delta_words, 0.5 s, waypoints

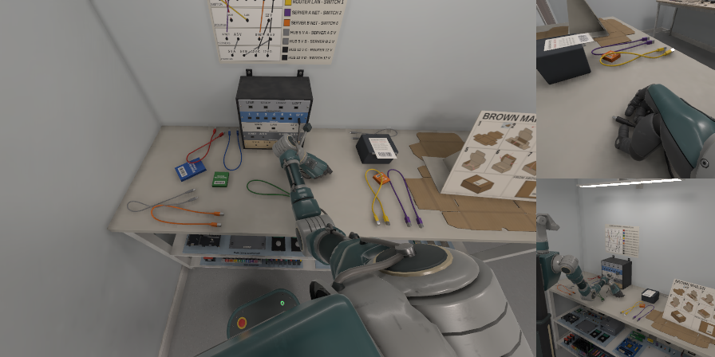R 227 634 503, 42 79 43, 72 -1 -69, 7, tips 17 31 107, 18 63 108, 6 43 74, -10 40 66, -21 39 59. Base. Camera 634, 0 82 58, 100 0 0

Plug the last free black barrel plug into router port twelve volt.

R right 2 down 6 away 2 tipnear 1 cw 2 tipleft 1 close 1t500500500i500500500m500501499r500500500l500500500 B500500500
